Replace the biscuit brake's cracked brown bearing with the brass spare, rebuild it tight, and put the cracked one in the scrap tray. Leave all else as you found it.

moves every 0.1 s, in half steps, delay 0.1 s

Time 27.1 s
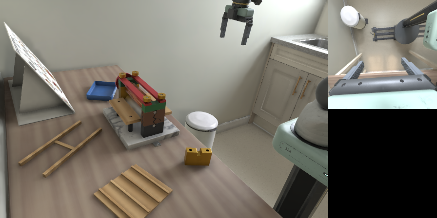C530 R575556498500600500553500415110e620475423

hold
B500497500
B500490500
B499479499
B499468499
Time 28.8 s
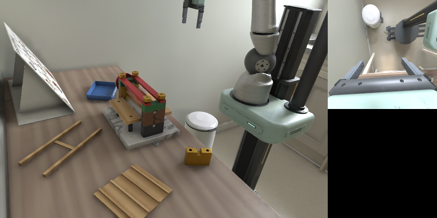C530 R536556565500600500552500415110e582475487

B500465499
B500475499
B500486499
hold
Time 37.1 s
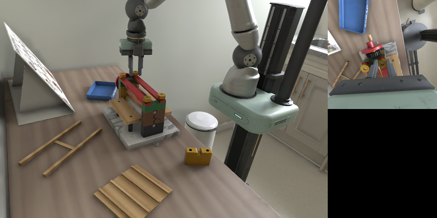C530 R479587460500600500591500542023e551482490

R498500502500390502500
R498500502500396500500
R498500502500422500500
R498500502500452502513
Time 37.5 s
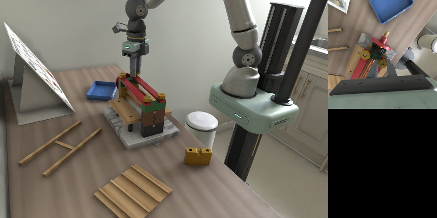C530 R479587460500600500534500594023e550483494

R498500500500478502500
hold
hold
R500500500500508500500
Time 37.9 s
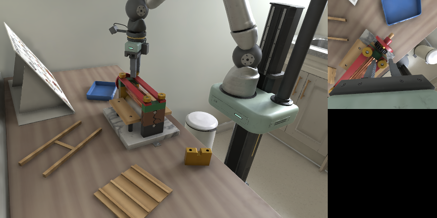C530 R479587460499600500520500598036e549483495

R500500500500546500500
R500500500500588500500
R502500500500606500500
R500500500500608500500
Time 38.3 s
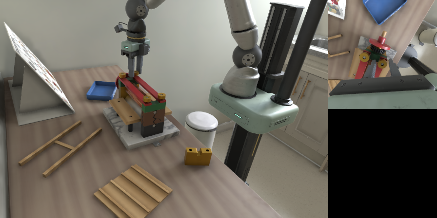C530 R479587460499600500560500580036e550482493

R500500500500608500500
R500500500500610500500
R500500500500610500500
R500500500498610500500
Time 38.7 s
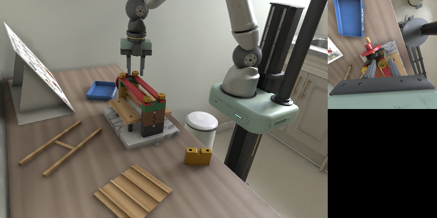C530 R479587460500600500600500509036e551482489

R500500500498608500500
R500500500500608500500
R500500500500610500500
R500500500500610500500
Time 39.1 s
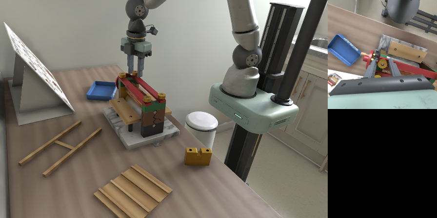C530 R479587460500600500573500432036e553481485

R500500500500608500500
R500500500500608500500
R500500500500610500500
R500500500498610500500
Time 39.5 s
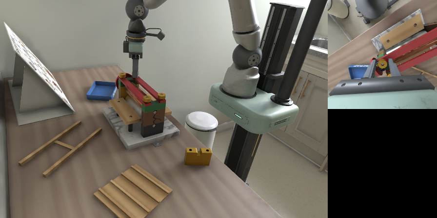C530 R479587460500600500499500400036e554481482

R500500500498608500500e503500494
R500500500500608500500
R498500500500610500500
R500500498500610500500
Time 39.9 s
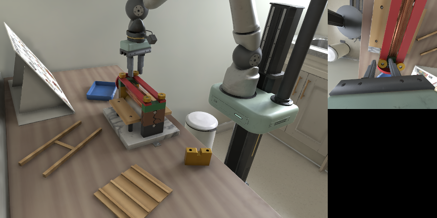C530 R479587460500600500425500434036e554481479

R500500500500608500500
R500500500500608500500
R500500500500610500500
R500500500500608500500
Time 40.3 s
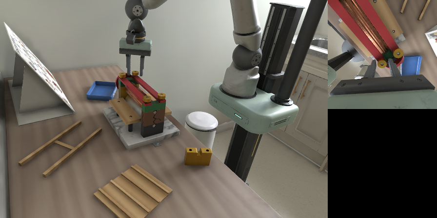C530 R479587460500600500401500511036e555481475

R500500500500608500500
R502500500500604500500
R502500500500572502500
R500500500500538502500
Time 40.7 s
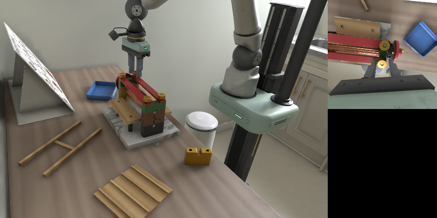C530 R479587460500600500437500578036e556482472

R498500500500516500500
hold
R500500500
R502500500500500500464
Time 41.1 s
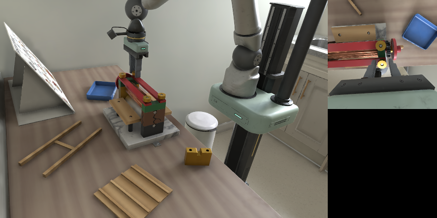C530 R479587460500600500446500584036e556482471

hold
hold
hold
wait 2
R500500500500452500500
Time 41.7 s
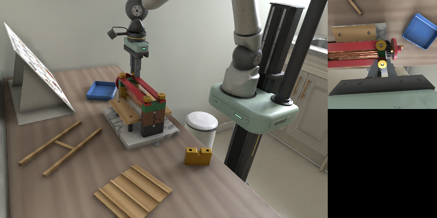C530 R479587460500600500446500584023e556482471

R500500500500406500500
R500500502500392500500
R500500502500392500500
R500500502500392500500
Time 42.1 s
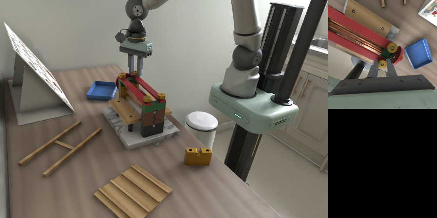C530 R479587460500600500406500533023e556481473

R500500500500390500500
R500500500500390500500
R498500502502392500500
R498500502502390500500
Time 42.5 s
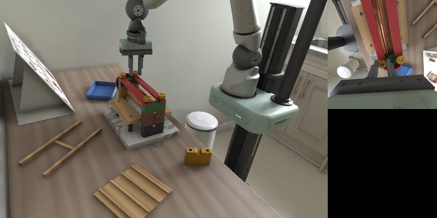C530 R479587460500600500412500453023e555481477

R498500502500390500500
R498500500500390500500
R498500500502392500500e495500521
R498500500502392500500
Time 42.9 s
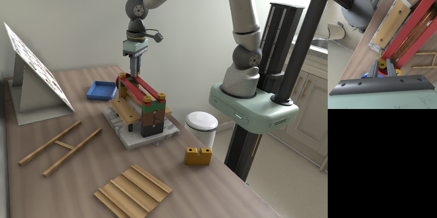C530 R479587460500600500476500403023e554481480

R498500502500390500500
R498500502500390500500
R498500500502392502500
R498500500500392502500
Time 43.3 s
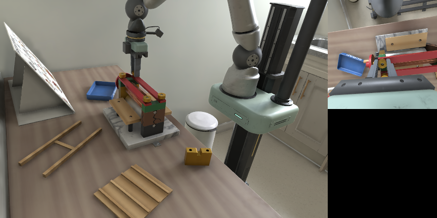C530 R479587460500600500556500417023e553481484

R498500500500390500500
R498500500500390500500
R498500500500390502500
R498500500500390502500
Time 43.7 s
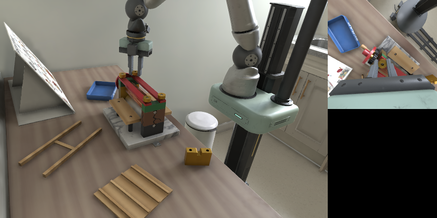C530 R479587460500600500599500486023e552482487

R498500500500392500500
R498500500500392502500
R498500500500390502500
R500500500500390500500
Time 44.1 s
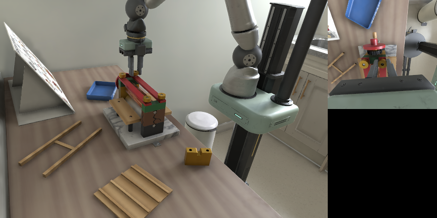C530 R479586460500600500577500564023e551482491

R500500500500398500500
R500500500500428502500
R500500500500460502513
R500500502500484500500
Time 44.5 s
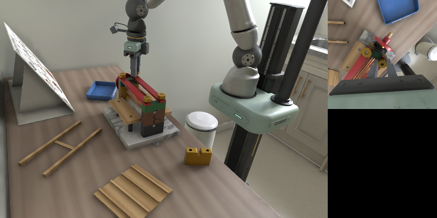C530 R479586460500600500524500597023e550483494

hold
hold
R500500498500508500500
R500500500500546500500
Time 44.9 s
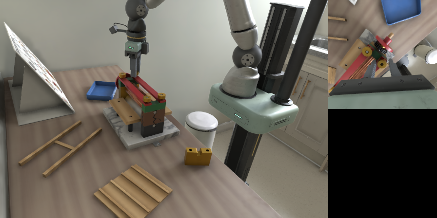C530 R479586460500600500520500598036e550483495

R500500500500588500500
R500500500500606500500
R500500500500608500500
R500500500500608500500
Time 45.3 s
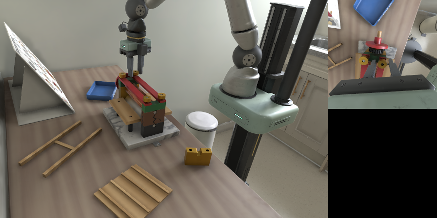C530 R479587460500600500575500566036e551482492

R500498500500610500500
R500500500500610500500
R500500500500610500500
R500500500500610500500
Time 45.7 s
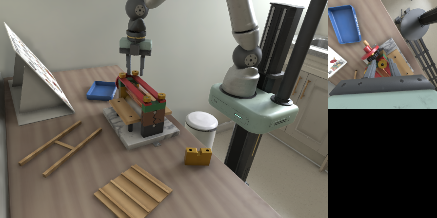C530 R479586460500600500599500488036e552481488

R500500500500608500500
R500500500500608500500
R500500500500608500500e501500492
R500500498500610500500
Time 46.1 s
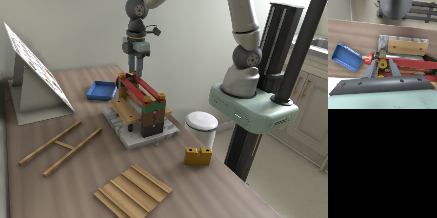C530 R479586460500600500558500419036e553481484

R500500500500610500500
R500500500500608500500
R500500500498610500500
R500500500498610500500
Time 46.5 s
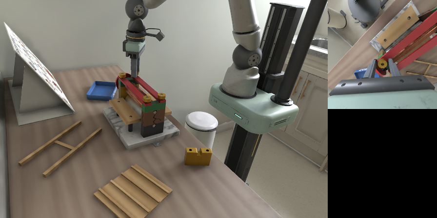C530 R479586460500600500478500402036e554481481

R500500500500608500500
R500500500500608500500
R500500500500610500500
R500500500500610500500
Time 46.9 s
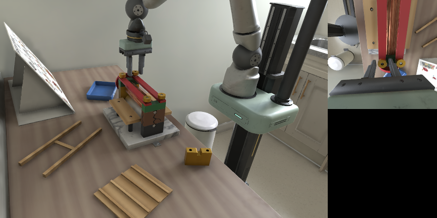C530 R479586460500600500413500451036e555481478

R500500500500608500500
R500500500500608500500
R500500500500610500500
R500500500500608500500
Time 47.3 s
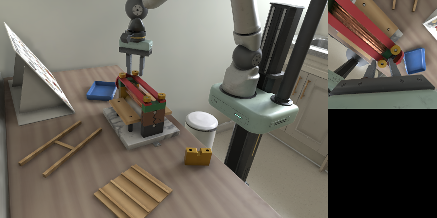C530 R479586460500600500405500531036e556481474

R500500500500602500500
R500500500500572500500
R500500500500538500500
R500500500500516500500
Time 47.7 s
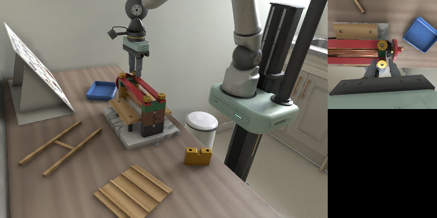C530 R479586460500600500442500582036e556482471

hold
hold
R500500500500500500464
hold
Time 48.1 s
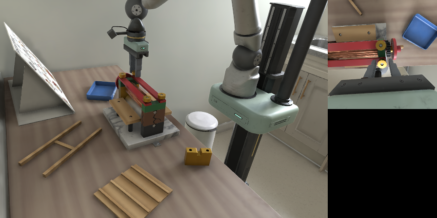C530 R479586460500600500446500584036e556482471

hold
hold
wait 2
R500500502500454502500
R500500502500406502500
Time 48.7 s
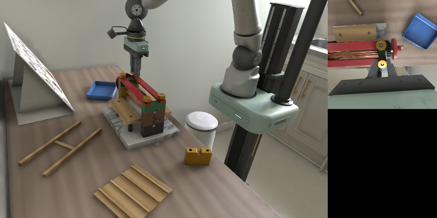C530 R479586460500600500446500584023e556482471

R500500502502392500500
R500500502502390500500
R500500502500390500500
R500500502500390500500
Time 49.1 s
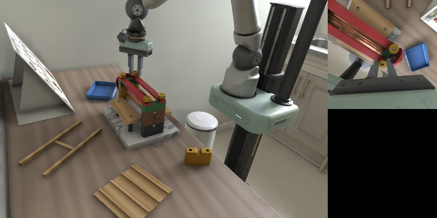C530 R479586460500600500403500524023e556481474

R500500502502390500500
R498500502500392500500e495498523
R498500502500392500500
R498500502502390502500
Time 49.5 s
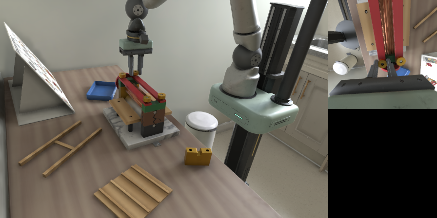C530 R479586460500600500417500444023e555481478

R498500502500390502500
R498500502500390500500
R498500502502392500500
R498500502500392500500
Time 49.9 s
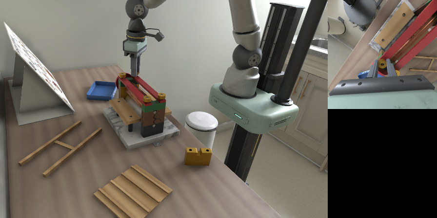C530 R479586460500600500486500401023e554481482

R498500500500390500500
R498500500502390502500
R498500500500390502500
R498500500500390500500
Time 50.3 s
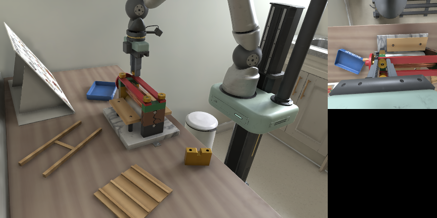C530 R479586460500600500564500423023e553481485

R498500500502390500500
R498500500500390502500
R498500500500390502500
R500500500500392500500
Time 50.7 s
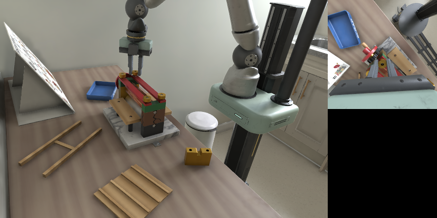C530 R479586460500600500600500496023e552481488

R500500500500392500500
R500500500500390502500
R500500500500390502500e493504525
R500500500500398500500
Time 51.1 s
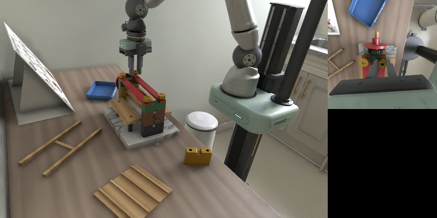C530 R479586460500600500570500572023e551482492

R500500500500428500500
R500500500500460500513
R500500502500484500500
hold
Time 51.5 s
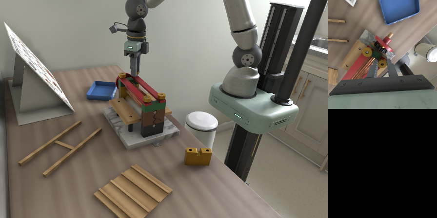C530 R479586460500600500521500598036e549483495

hold
R500500498500508500500
R500500498500542500500
R500500500500580500500
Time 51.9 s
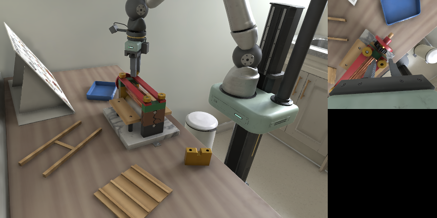C530 R479586460500600500522500598036e550483495

R500500500500598500500
R500500500500600500500
R500500500500602500500
R500500500500602500500
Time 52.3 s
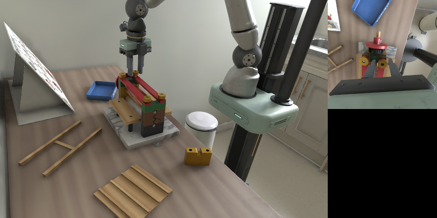C530 R479586460500600500578500562036e551482492

R500500500500600500500
R500500500500600500500
R500500502500600500500
R500500500500600500500
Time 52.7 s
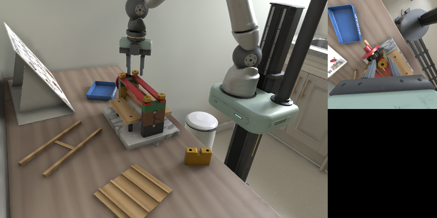C530 R479586460500600500599500490036e552481488

R500500500500600500500
R500500500500602500500
R500500500500602500500
R500500500500600500500
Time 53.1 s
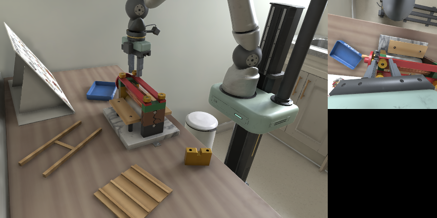C530 R479586460500600500564500423036e553481484

R500500500500600500500
R500500500500600500500
R500500500498600500500
R500500500500602500500
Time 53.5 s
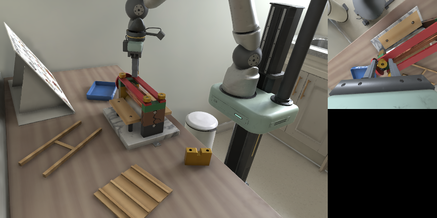C530 R479586460500600500493500400036e554481481

R500500500500602500500
R500500500500594500500
R500500500500566500500
R500500500500536500500
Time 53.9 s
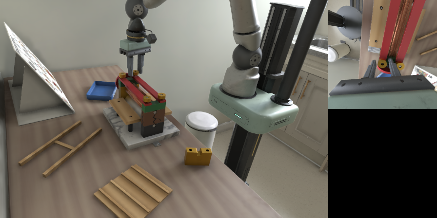C530 R479586460500600500426500432036e555481478

R500500500500516500500
R500500500
hold
R500500500500500500464
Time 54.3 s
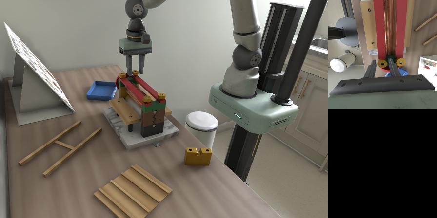C530 R479586460500600500416500446036e555481477

hold
hold
hold
R500500500500492500500
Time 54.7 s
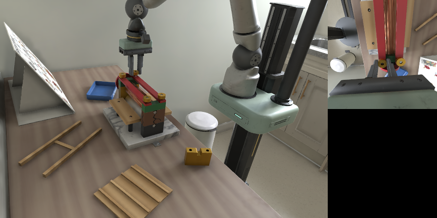C530 R479586460500600500416500446023e555481477

R500500500500454500500
R500500500500416500500
R500500500500400500500
R500498500500396500500
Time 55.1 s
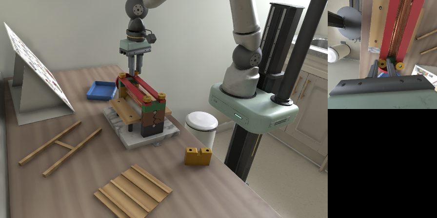C530 R479586460500600500438500421023e555481479

R500498500500396500500e497500521
R500498500500396500500
R500498502500396500500
R500496502500396500500
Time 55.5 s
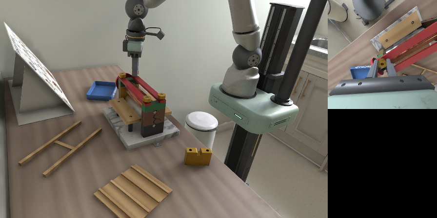C530 R479586460500600500513500401023e554481483

R500496502502396500500
R500496502502396500500
R500496502500396500500
R500496502500396500500
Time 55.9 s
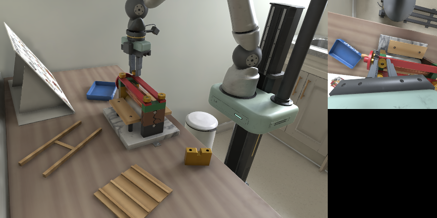C530 R479586460500600500580500440023e553481485

R500494502500396500500
R500494502500396502500
R498494502500396502500
R498494502502402500500
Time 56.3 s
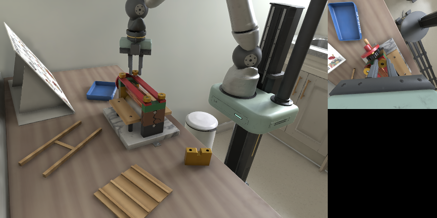C530 R479586460500600500599500515023e552481489

R500498502502440500500
R500500502500480500500
hold
hold
